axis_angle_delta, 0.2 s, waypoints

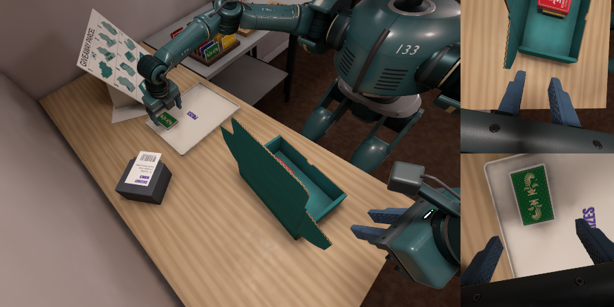R 600 -427 77, 3 -24 -97, -100 -9 -1, 93. L 553 221 254, -5 -41 -91, -99 12 0, 30. Base. Camera 746 175 617, -29 -48 -83, -74 66 -12

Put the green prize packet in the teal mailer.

right position: 0.6 -4.6 -4.0; rotation: 0.25 0.05 0.97 0.9; gripper: 7.5
left position: 0.0 0.0 0.0
base: 0.0 0.0 0.0
